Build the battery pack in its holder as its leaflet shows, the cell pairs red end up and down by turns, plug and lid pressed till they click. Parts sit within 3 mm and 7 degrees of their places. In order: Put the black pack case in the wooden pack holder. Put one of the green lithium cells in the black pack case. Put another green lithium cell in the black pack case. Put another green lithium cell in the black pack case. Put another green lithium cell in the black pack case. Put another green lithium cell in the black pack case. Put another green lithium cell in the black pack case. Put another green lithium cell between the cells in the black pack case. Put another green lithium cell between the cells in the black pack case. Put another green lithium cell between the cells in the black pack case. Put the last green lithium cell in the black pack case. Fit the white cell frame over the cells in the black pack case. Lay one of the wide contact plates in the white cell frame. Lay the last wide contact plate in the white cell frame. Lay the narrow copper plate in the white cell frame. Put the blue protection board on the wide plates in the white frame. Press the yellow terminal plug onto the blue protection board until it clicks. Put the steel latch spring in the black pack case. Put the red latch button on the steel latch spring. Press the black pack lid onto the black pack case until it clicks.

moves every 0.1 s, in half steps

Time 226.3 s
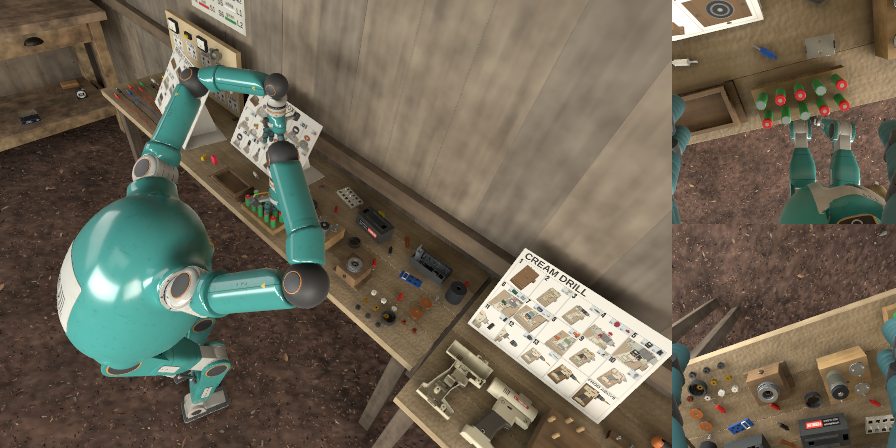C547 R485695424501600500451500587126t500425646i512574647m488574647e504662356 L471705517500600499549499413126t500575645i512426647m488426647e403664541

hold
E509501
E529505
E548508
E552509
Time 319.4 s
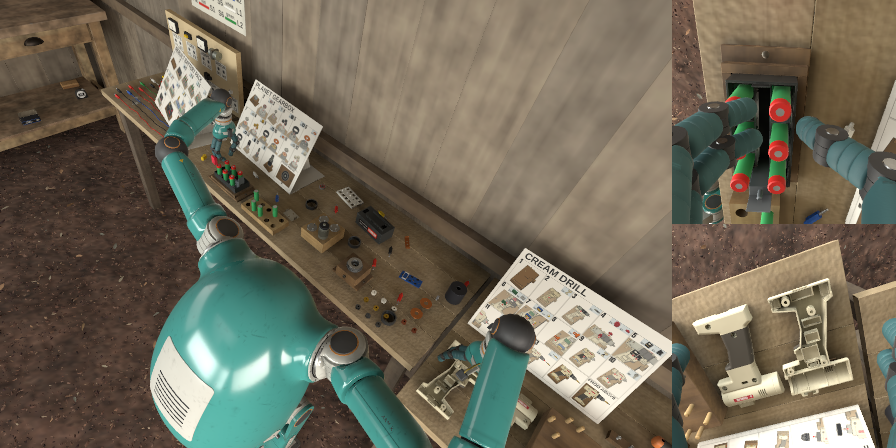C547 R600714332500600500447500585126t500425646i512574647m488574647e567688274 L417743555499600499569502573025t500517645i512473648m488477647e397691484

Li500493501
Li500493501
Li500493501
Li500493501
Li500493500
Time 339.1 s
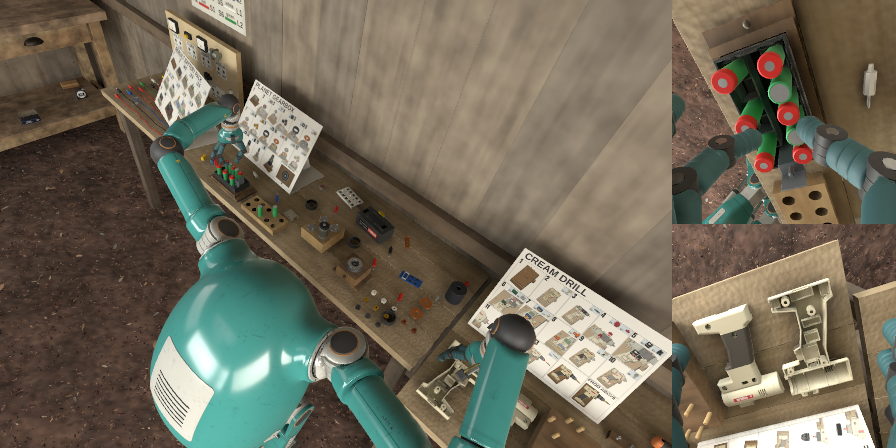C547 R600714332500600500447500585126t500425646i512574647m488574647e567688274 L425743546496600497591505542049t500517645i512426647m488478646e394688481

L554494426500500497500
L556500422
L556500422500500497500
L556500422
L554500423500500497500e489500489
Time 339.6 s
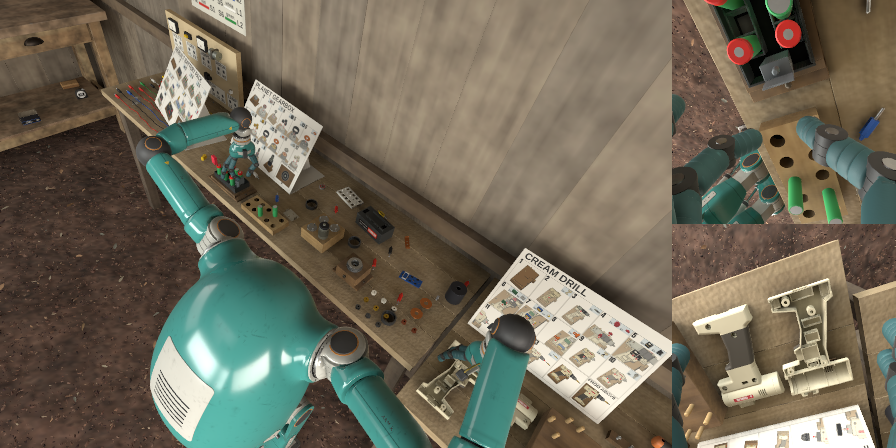C547 R600714332500600500447500585126t500425646i512574647m488574647e567688274 L440742525498600499591502542049t500517645i512426647m488478646e388684473

L556500422
L554500423500500497500
L552504427
L550506434502500499500
L533518457
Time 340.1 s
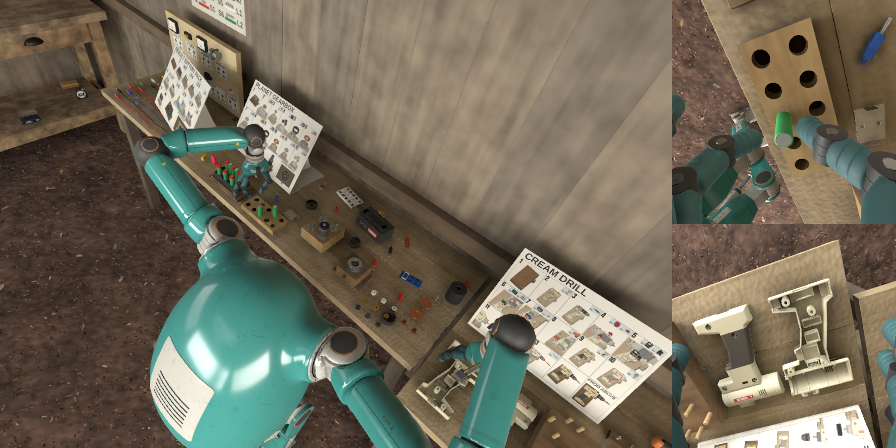C547 R600714332500600500447500585126t500425646i512574647m488574647e567688274 L455742504499600500591500542049t500517645i512426647m488478646e388684473

L514528482
L504522495
hold
hold
L498500501
L500502500
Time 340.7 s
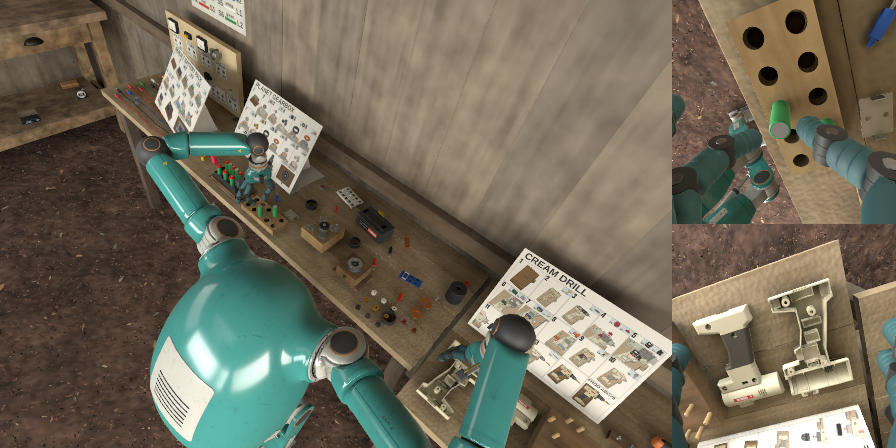C547 R600714332500600500447500585126t500425646i512574647m488574647e567688274 L457746502500600500591500542049t500517645i512426647m488478646e388684474

L502514493
L507526487
L504530489
L502528496
L500518500
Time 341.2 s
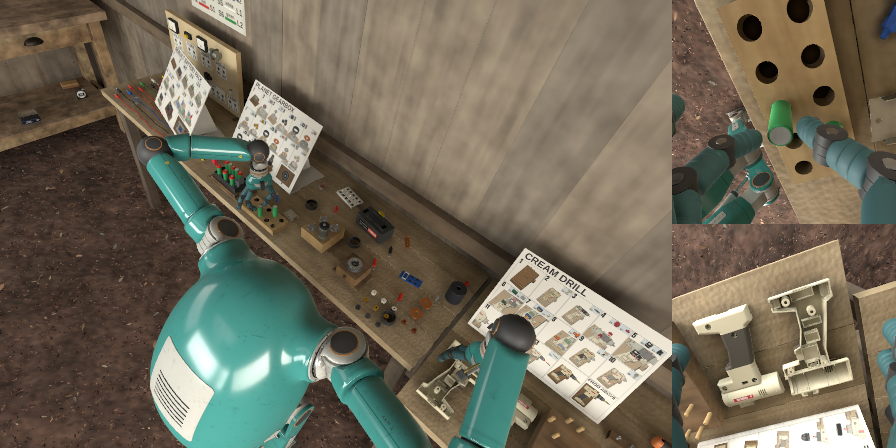C547 R600714332500600500447500585126t500425646i512574647m488574647e567688274 L458753500500600500591500542049t500517645i512426647m488478646e389685474

hold
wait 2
Lt500497500m500503501
hold
hold
Lm500504500
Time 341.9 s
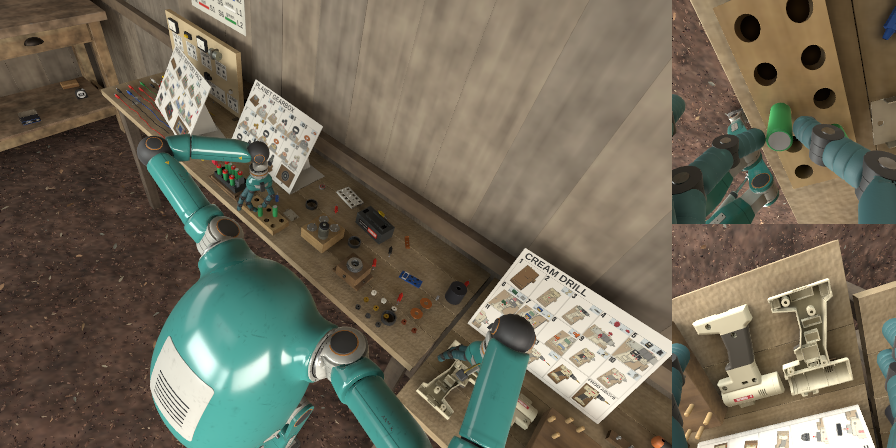C547 R600714332500600500447500585126t500425646i512574647m488574647e567688274 L458753500500600500591500542045t500515645i512426647m488480647e389685475

Lm500505499
Lm500505499
Lm500505499
Lt500499500m500505499
Lt500498500
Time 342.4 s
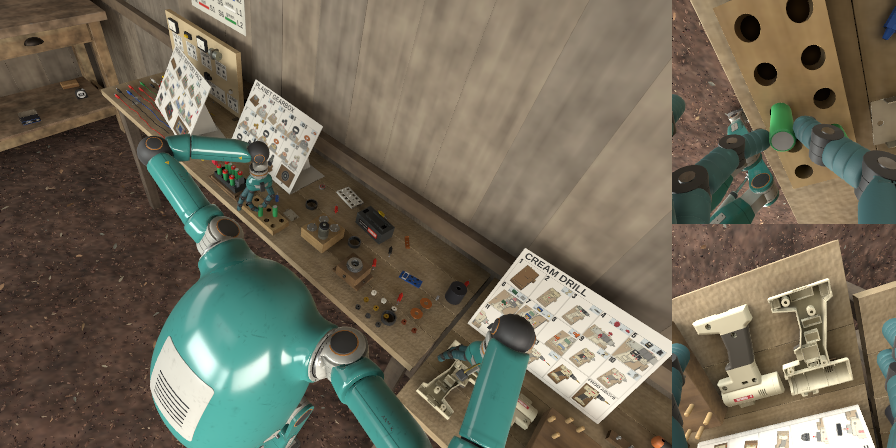C547 R600714332500600500447500585126t500425646i512574647m488574647e567688274 L458753500500600500591500542043t500515646i512426647m488484647e389685475

hold
Lt500496499
Lt500496498
L500496500t500496498
L500478500
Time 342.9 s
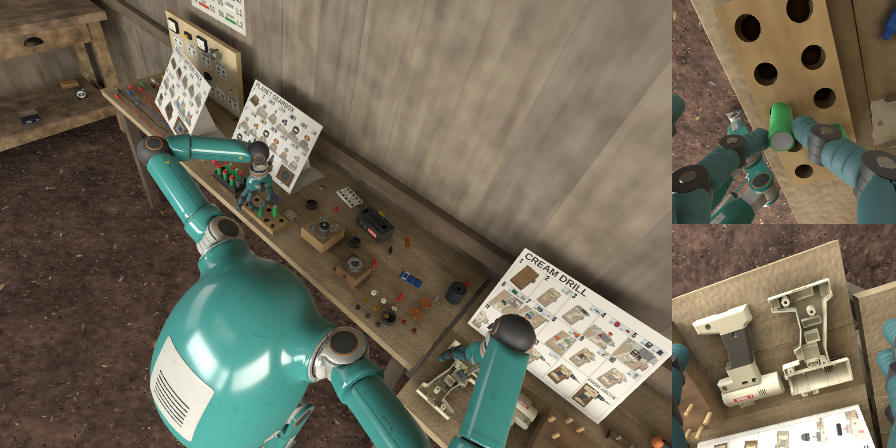C547 R600714332500600500447500585126t500425646i512574647m488574647e567688274 L458753500500600500591500542042t500514645i512426647m488484647e389685475

L500452500
L500428500
L495416504
L479424522e494504495
L460444543
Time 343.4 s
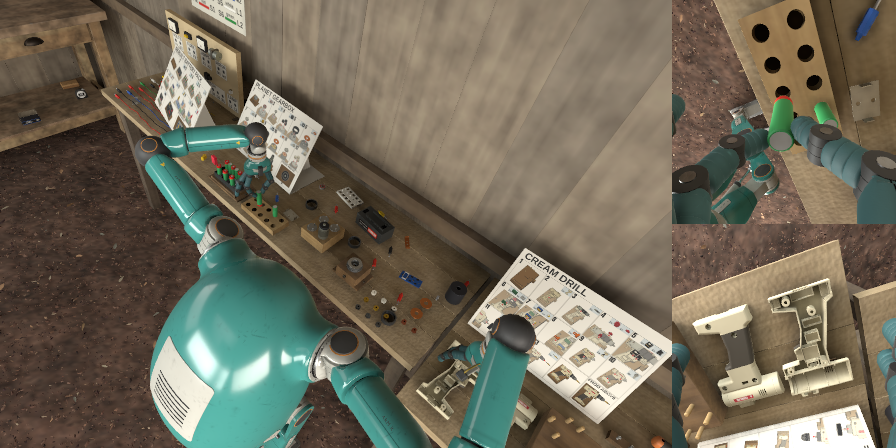C547 R600714332500600500447500585126t500425646i512574647m488574647e567688274 L456735502500600501591500542041t500513645i512426647m488484647e387684473

L445472560
L435490570
L432498573500500500500
L432500573
L433500574
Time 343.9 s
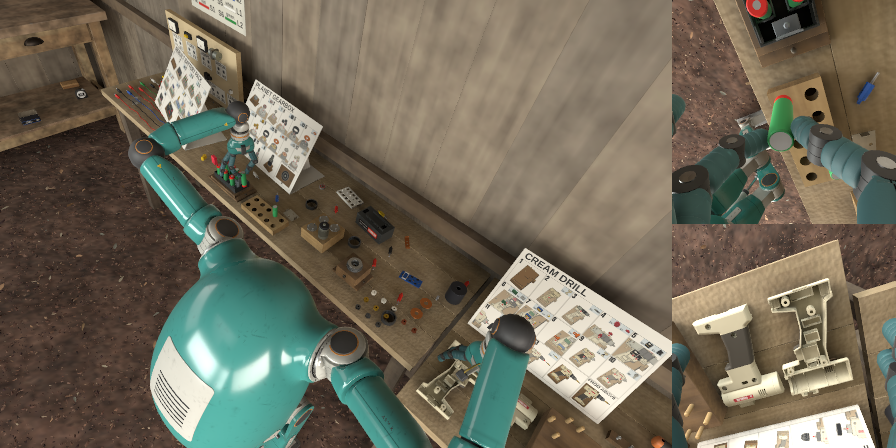C547 R600714332500600500447500585126t500425646i512574647m488574647e567688274 L439731520500600500591500542041t500513645i512426647m488484647e385683469

L433500574
L435500570
L441502564e509512518
L460510546
L480518526
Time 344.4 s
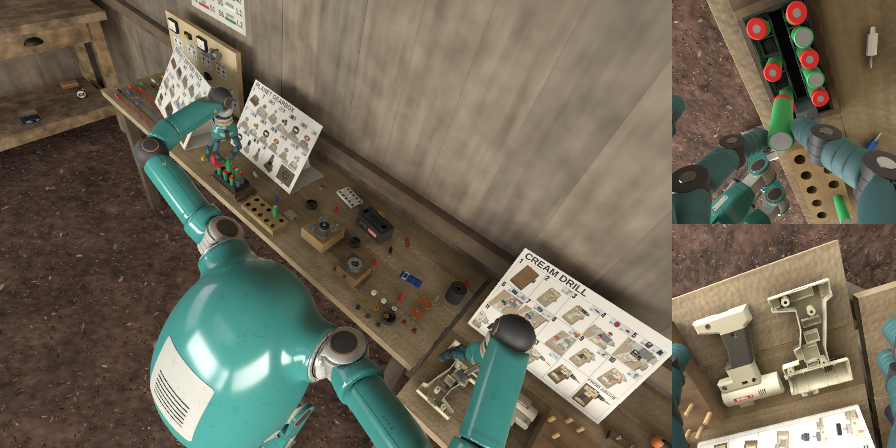C547 R600714333500600500447500585126t500425646i512574647m488574647e567688274 L422732537500600500591500542041t500513645i512426647m488484647e387685473

L492516509
hold
hold
hold
L500508500497500500500
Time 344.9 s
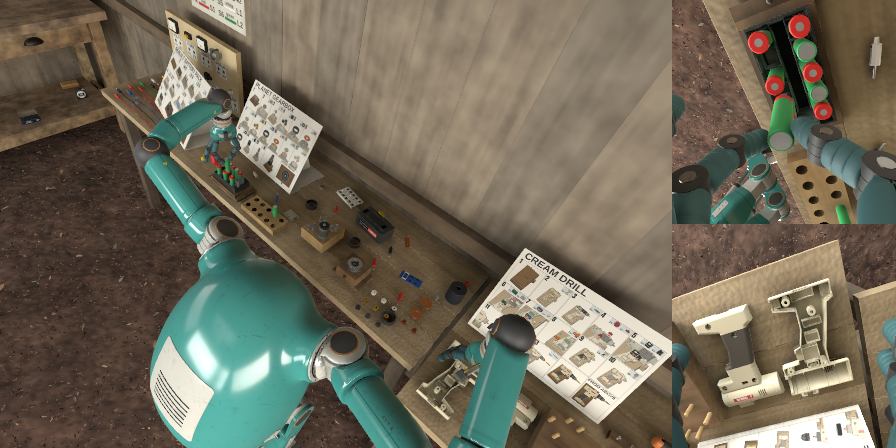C547 R600714332500600500447500585126t500425646i512574647m488574647e567688274 L421734539500600500591500542041t500513645i512426647m488484647e387685473

L502520499494500502500
L502530499
L502536499497500500500
L502536499
L500532500
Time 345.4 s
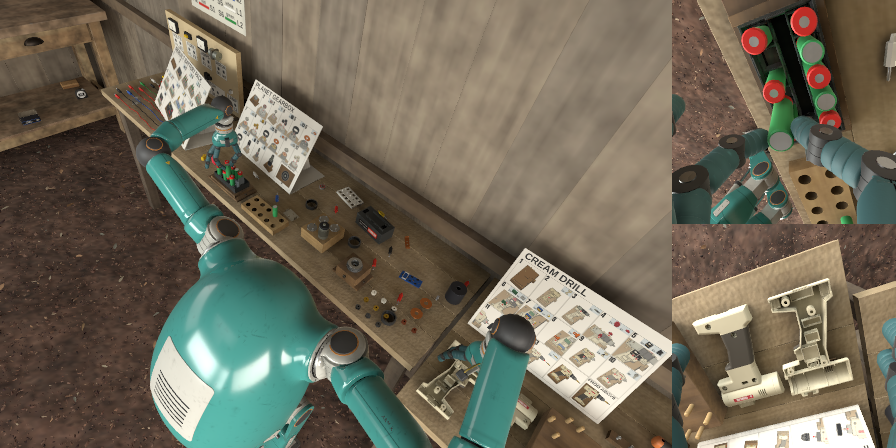C547 R600714332500600500447500585126t500425646i512574647m488574647e567688274 L422742538499600497591502542041t500513645i512426647m488484647e388685474

L500518500
L500508500
L499504498
L500506500
L500506500
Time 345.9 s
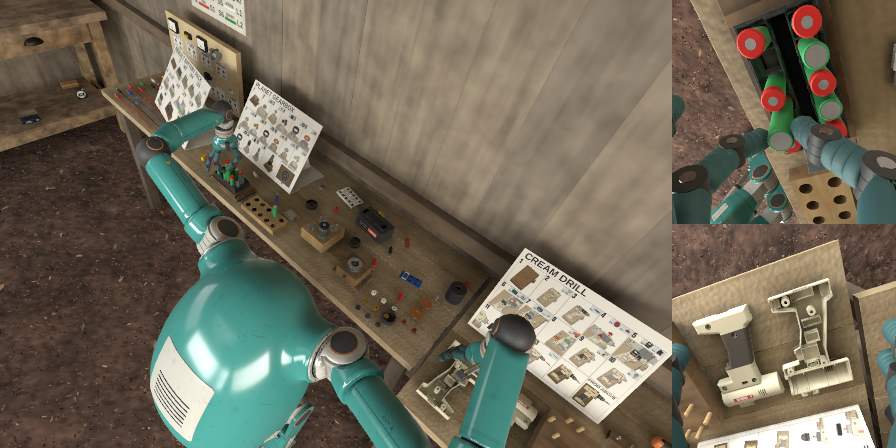C547 R600714332500600500447500585126t500425646i512574647m488574647e567688274 L421745538499600497591502542041t500513645i512426647m488484647e388685474

L500506500
L500504500
hold
hold
hold
L500504500
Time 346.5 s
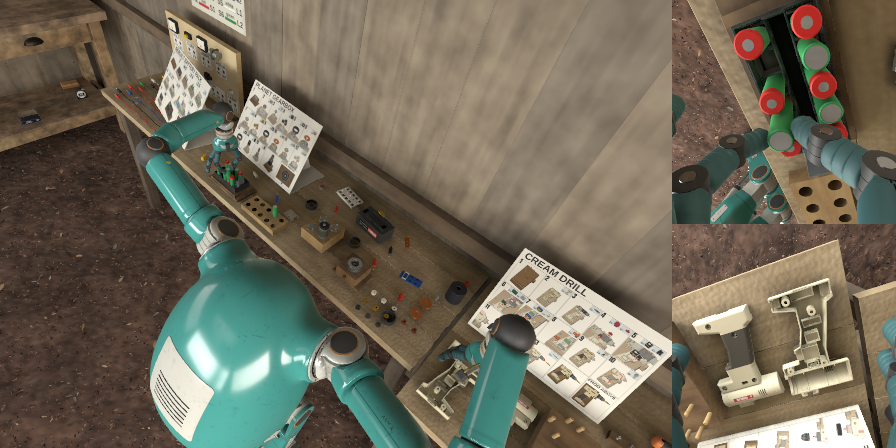C547 R600714332500600500447500585126t500425646i512574647m488574647e567688274 L421746538499600497591502542041t500513645i512426647m488484647e388685474

L500512500
L500520500
L500526500
L500518500
hold
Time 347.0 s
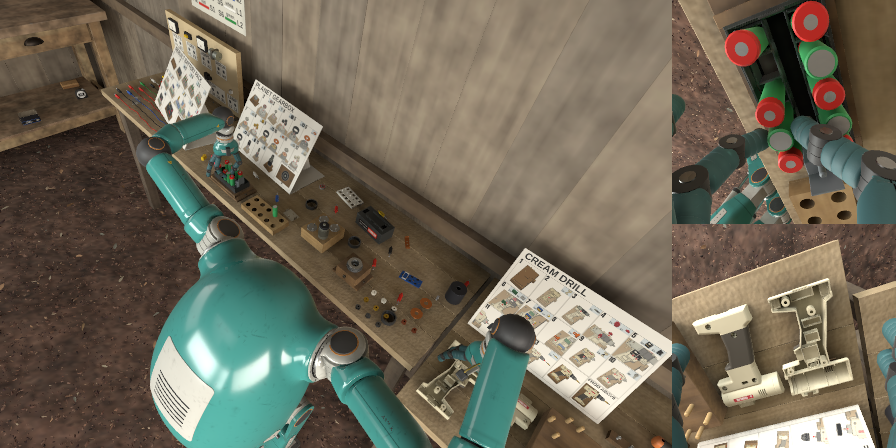C547 R600714332500600500447500585126t500425646i512574647m488574647e567688274 L421751538499600497591502542041t500513645i512426647m488484647e388686474

hold
hold
Lt500504500m500496500
Lm500497500
Lt500503499m500497499
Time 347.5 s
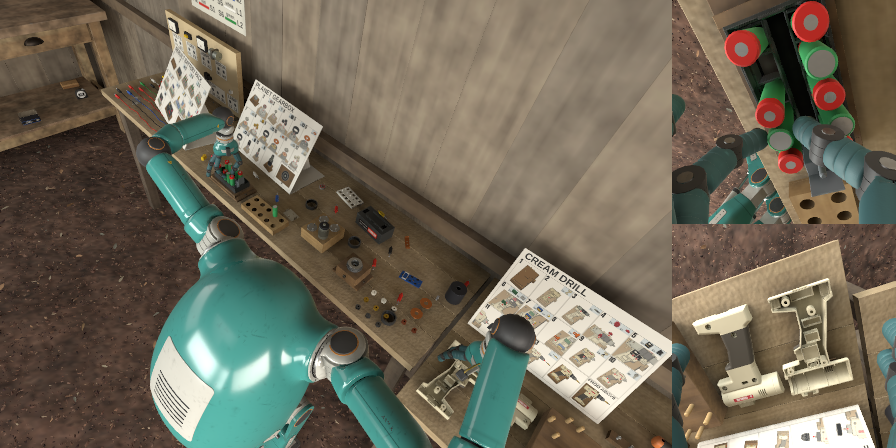C547 R600714332500600500447500585126t500425646i512574647m488574647e567688274 L421751538499600497591502542044t500515645i512426647m488482647e388686474

Lt500504499m500496500
Lt500504500m500497500
Lt500504501m500499501
Lt500503502
Lt500500502
Lt500497502
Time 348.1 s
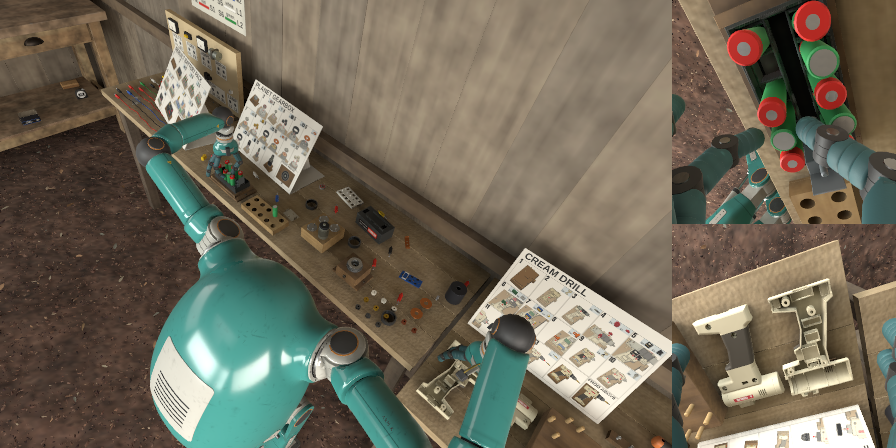C547 R600714332500600500447500585126t500425646i512574647m488574647e567688274 L421751538499600497591502542047t500517645i512426647m488479648e388685474

hold
L500502500498500501500
Lt500500499
L500500500t500502499
L502496499
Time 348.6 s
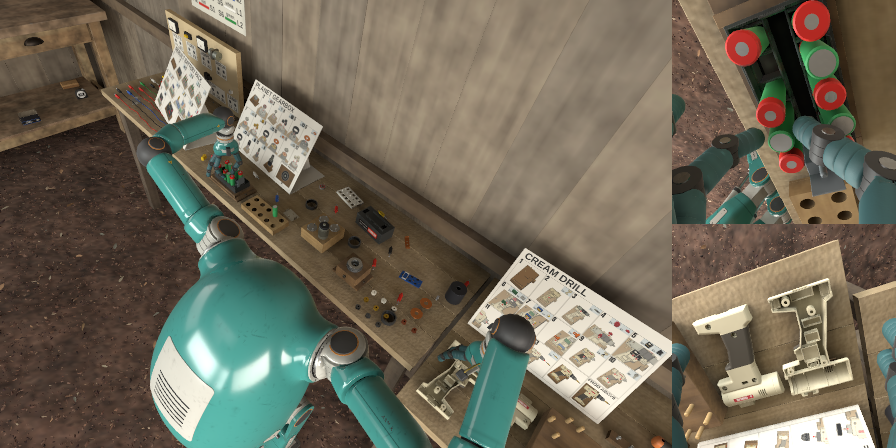C547 R600714332500600500447500585126t500425646i512574647m488574647e567688274 L421751538499600496591503542046t500515645i512426647m488479648e388686475

L503474498
L509452493t500501500
L535454473503500500500
L566470451m500499499
L582484439t500501500e497504500
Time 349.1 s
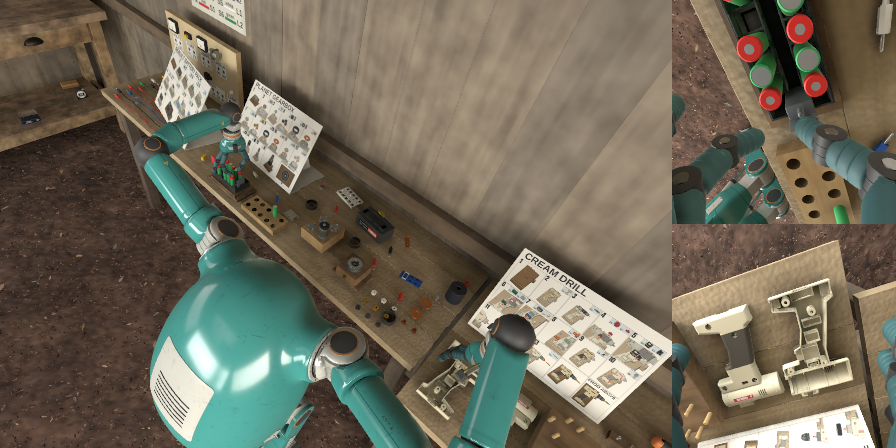C547 R600714332500600500447500585126t500425646i512574647m488574647e567688274 L432741531499600498591502542047t500517645i512426647m488479647e387684473

L585496437500500500500m500498499
L587500436502500499500
L587500436
L588500437
L586500438502500499500
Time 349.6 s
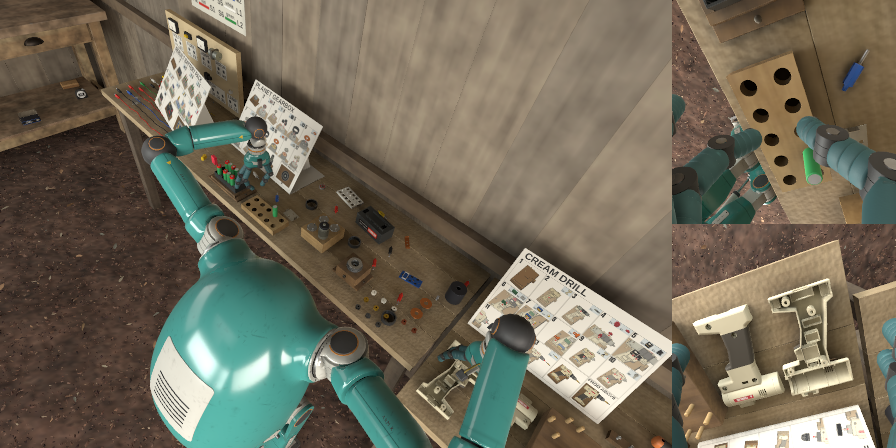C547 R600714332500600500447500585126t500425646i512574647m488574647e567688274 L456741513499600499591501542049t500517645i512426647m488477646e391686477

L584502438
L577506443
L553520461
L525532480
L507524492
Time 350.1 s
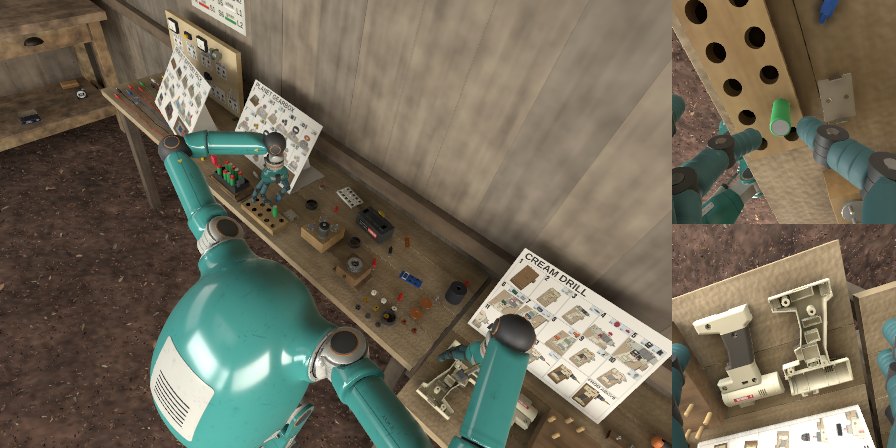C547 R600714332500600500447500585126t500425646i512574647m488574647e567688274 L471746503499600500591501542049t500517645i512426647m488477646e399690485

hold
hold
L500500503502500499500
hold
hold
L502514493
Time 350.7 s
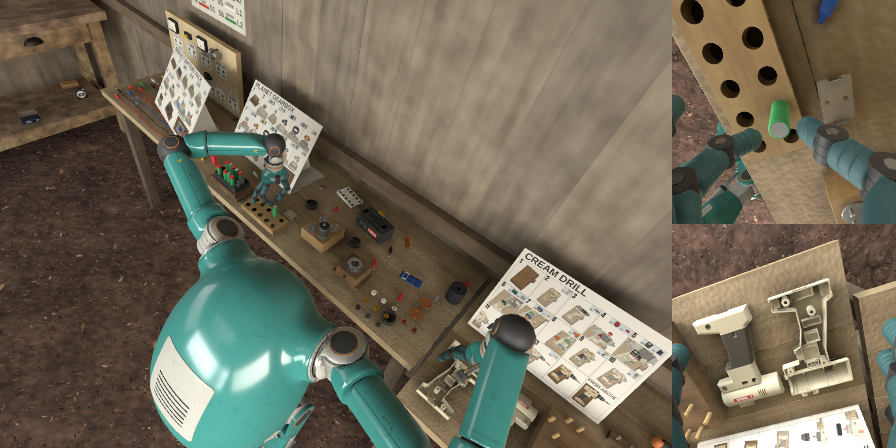C547 R600714332500600500447500585126t500425646i512574647m488574647e567688274 L471746503500600500591500542049t500517645i512426647m488477646e398690485

L505528486
L504532489
L502528496
L500516500
hold
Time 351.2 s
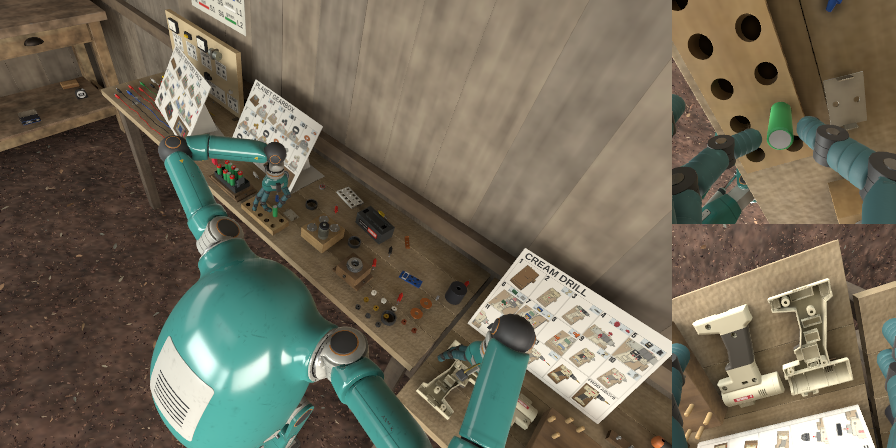C547 R600714332500600500447500585126t500425646i512574647m488574647e567688274 L471753501500600500591500542049t500517645i512426647m488477646e399691486

L500500500
hold
Lt500497501m500503501
hold
Lt500497500m500503500
Lm500505500
hold
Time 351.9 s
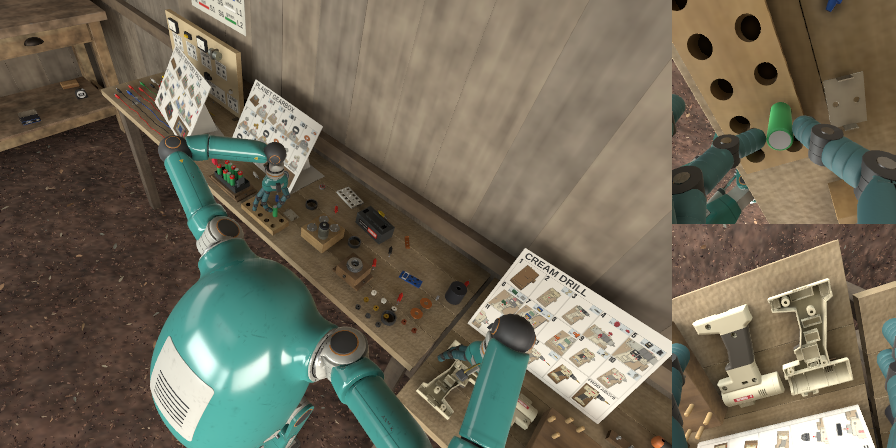C547 R600714332500600500447500585126t500425646i512574647m488574647e567688274 L471753501500600500591500542044t500514646i512426647m488481647e399690486

Lm500505500
Lm500506499
Lm500507498
Lt500499500
Lt500498500
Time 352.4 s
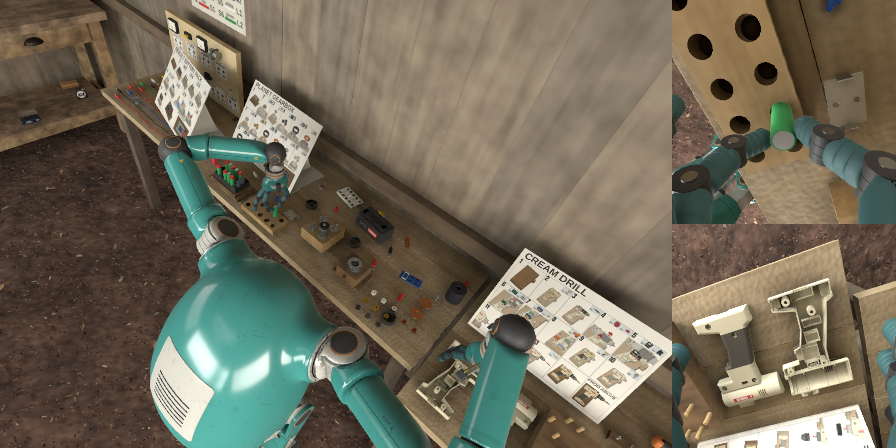C547 R600714332500600500447500585126t500425646i512574647m488574647e567688274 L471753501500600500591500542043t500515646i512426647m488485647e399690486

Lt500496499
Lt500495499
Lt500495498
L500496500
L500474500
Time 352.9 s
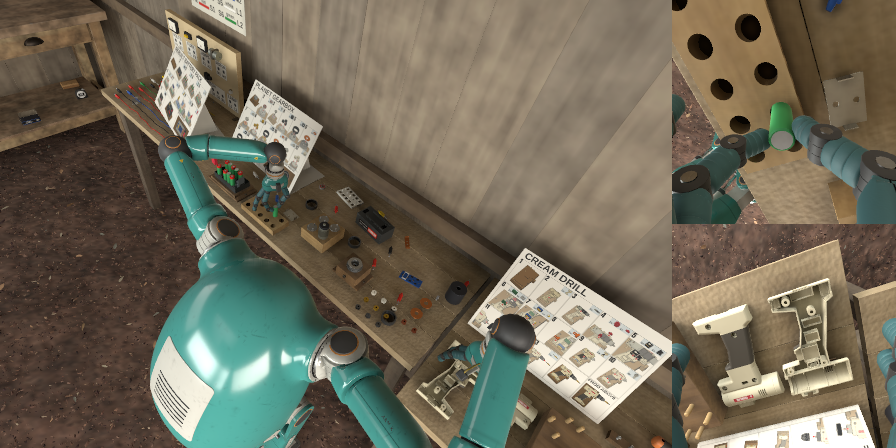C547 R600714332500600500447500585126t500425646i512574647m488574647e567688274 L471753501500600500591500542041t500514646i512426647m488485647e399690486

L500446500
L498420501
L492406506
L468424524
L441452545
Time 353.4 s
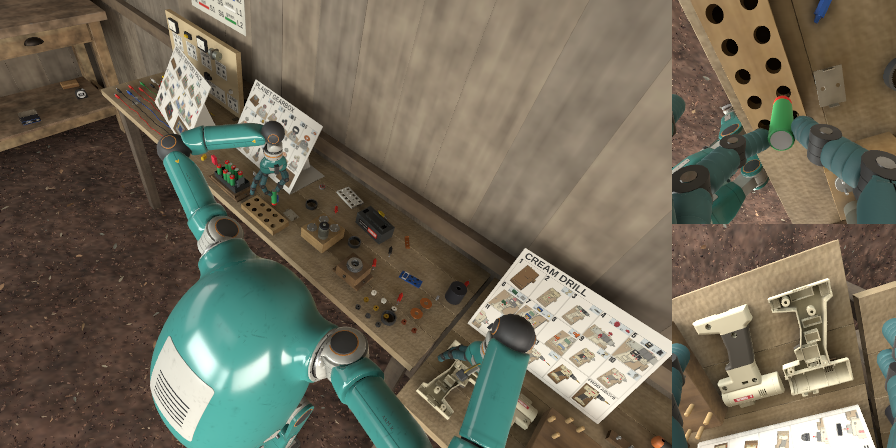C547 R600714332500600500447500585126t500425646i512574647m488574647e567688274 L469733503500600500591499542041t500514645i512426647m488484647e397688484

L425478560
L417494566e466492466
L416500568e470496470
L416498568500502500500e476496476
L413500567
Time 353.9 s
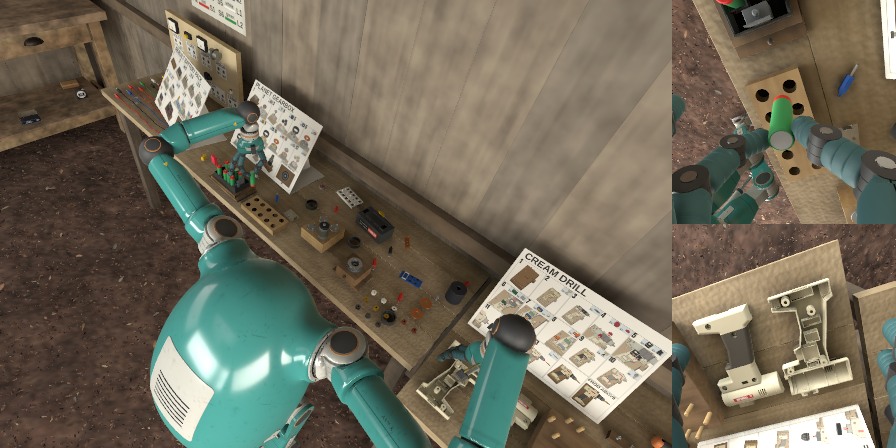C547 R600714332500600500447500585126t500425646i512574647m488574647e567688274 L446730521500600500591500541041t500514645i512426647m488484647e389685475

L416500568
L416498568
L416500568
L417500566
L424500562
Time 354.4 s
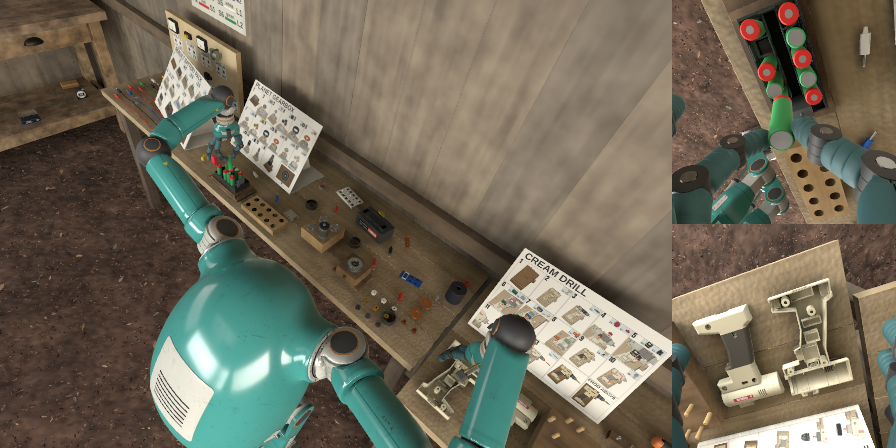C547 R600714332500600500447500585126t500425646i512574647m488574647e567688274 L422730539500600500591500541041t500514645i512426647m488484647e388685475

L446512544
L470520526
L489514511
hold
hold
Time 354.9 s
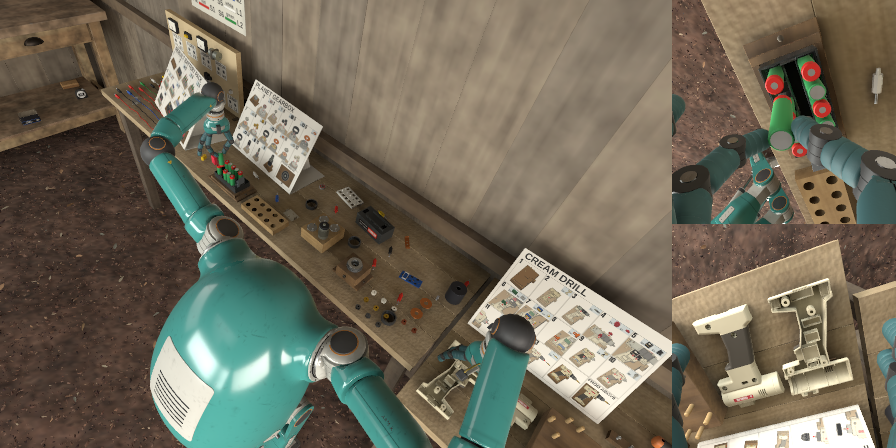C547 R600714332500600500447500585126t500425646i512574647m488574647e567688274 L414733546500600500591500541041t500514645i512426647m488484647e390686476

L500516497500498500500
L501530494497498500500
L501536494
L502538499
L500534500
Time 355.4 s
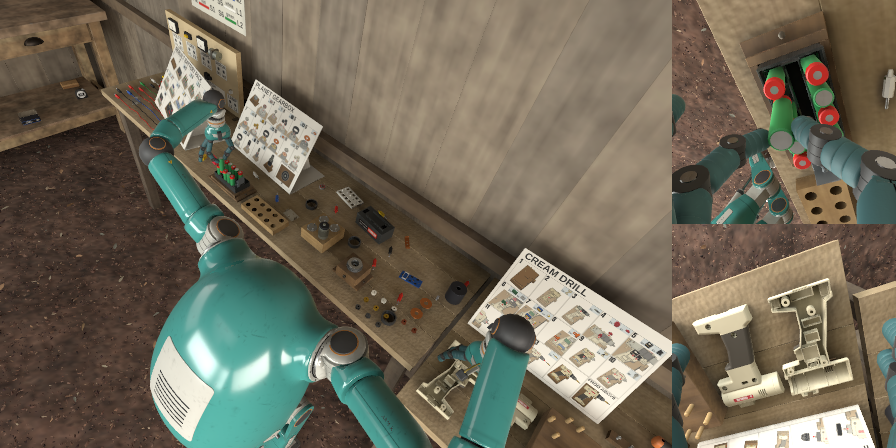C547 R600714332500600500447500585126t500425646i512574647m488574647e567688274 L414740545500600499591501542041t500514645i512426647m488484647e389686476

L500528500
L500518500
L500508500
L500504500
L500504500
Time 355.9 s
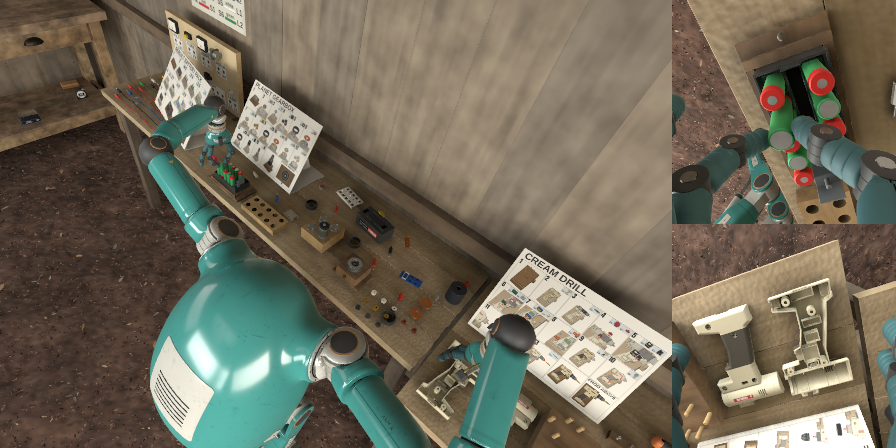C547 R600714332500600500447500585126t500425646i512574647m488574647e567688274 L414745545500600499591501542041t500514645i512426647m488484647e389686476

L500506500
L500508500
hold
hold
hold
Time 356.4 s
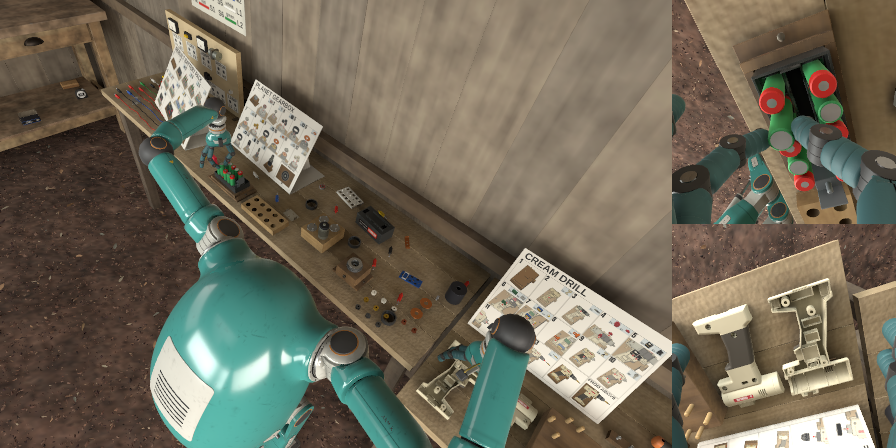C547 R600714332500600500447500585126t500425646i512574647m488574647e567688274 L414746545500600499591501542041t500514645i512426647m488484647e389686476

L500504500
L500510500
L500520500
L500526500
L500518500
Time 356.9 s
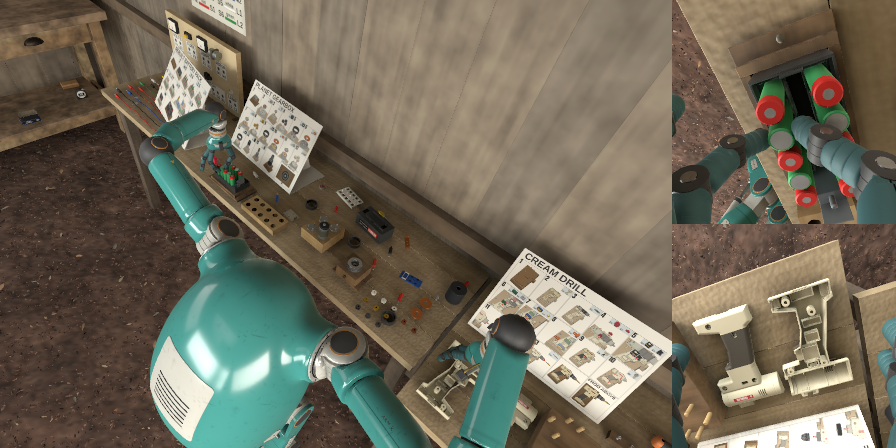C547 R600714332500600500447500585126t500425646i512574647m488574647e567688274 L414751545500600499591501542041t500514645i512426647m488484647e389686476

hold
hold
Lt500504500m500497500
hold
Lt500503499m500497499
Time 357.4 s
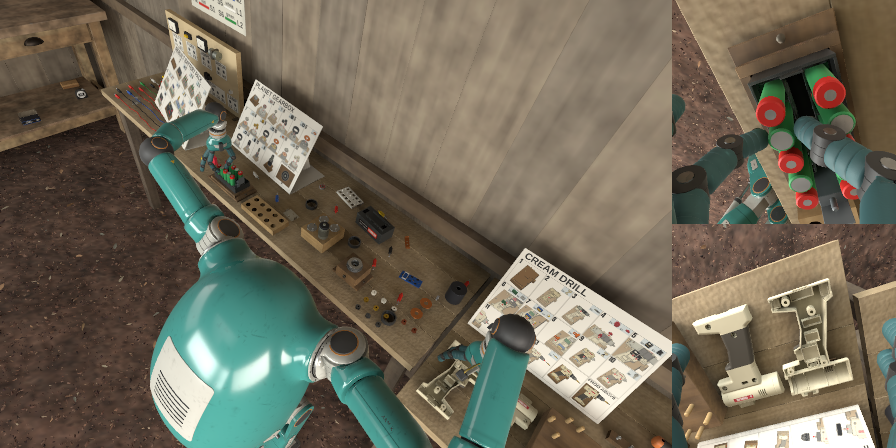C547 R600714332500600500447500585126t500425646i512574647m488574647e567688274 L414751545500600499591501542045t500516645i512426647m488482647e389686476

L500500500t500504499m500497500
Lm500496500
Lt500503501
Lt500502502
Lt500498502
Lt500497501
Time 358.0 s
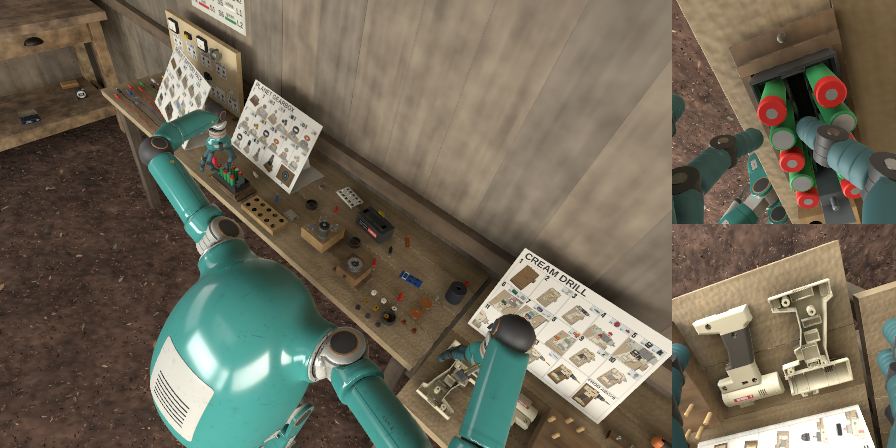C547 R600714332500600500447500585126t500425646i512574647m488574647e567688274 L414751545500600499591501542048t500517645i512426647m488478647e389686476

Lt500497501
hold
Lt500501500
hold
hold
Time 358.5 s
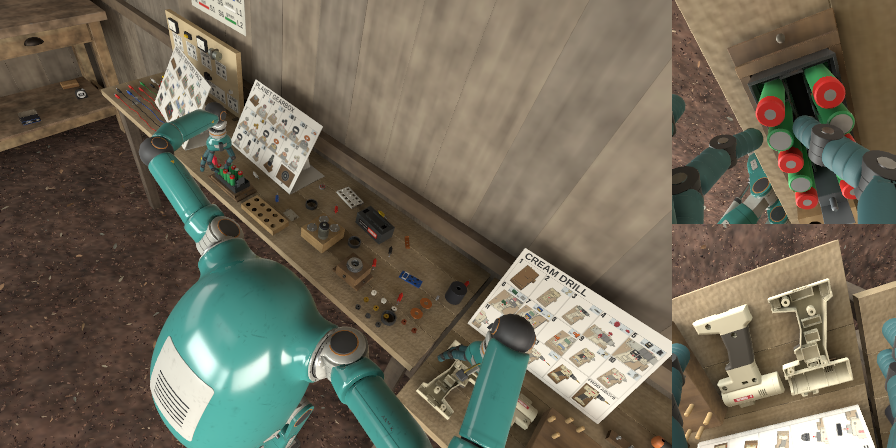C547 R600714332500600500447500585126t500425646i512574647m488574647e567688274 L414751545500600499591501542046t500515646i512426647m488478647e389686476

Lt500501500
L500492500t500502500e498506501
L500476500t500502499e497506500
L500466500
L500466500
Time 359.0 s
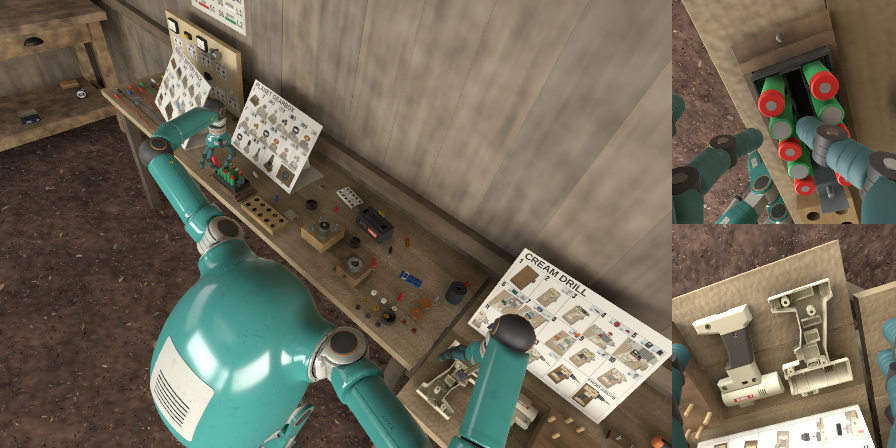C547 R600714332500600500447500585126t500425646i512574647m488574647e567688274 L414746545500600499591501542048t500517645i512426647m488478647e389687476

L500476500t500500501
Lt500500501m500499500
hold
hold
L506476498500518500500t500515500i500523503m500487500
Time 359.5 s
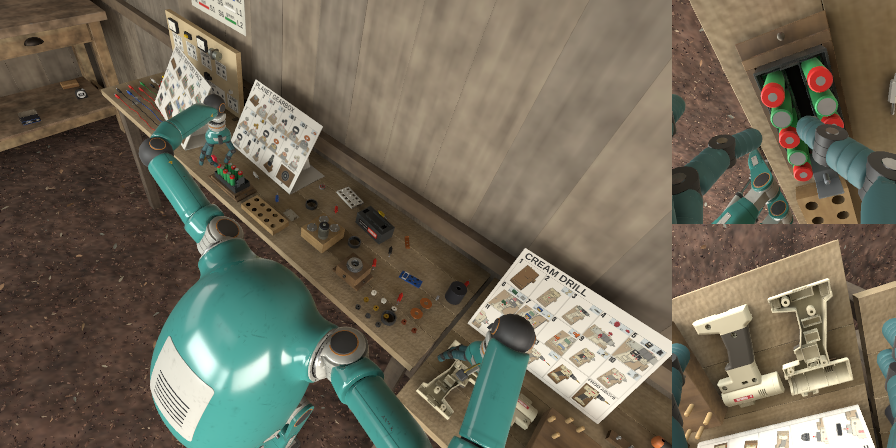C547 R600714332500600500447500585126t500425646i512574647m488574647e567688274 L414743545500600499591501542049t500518646i512426647m488477647e389687476

L514452495500536500500t500528500i500530500m500479500
L530446487500550500500
L547452482500558500500m500489499
L560468479502556499500
L564484475500552497500
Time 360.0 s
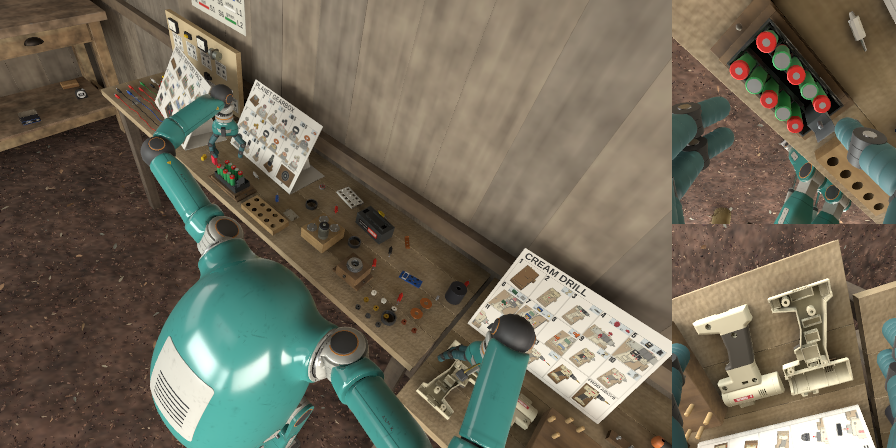C547 R600714332500600500447500585126t500425646i512574647m488574647e567688274 L424731542500600500600500498071t500545646i512456647m488457647e390686477

L566492474499550498500
L567492476500548500500
L567492476500548500500
L566492474500548500500
L566492474500548497500
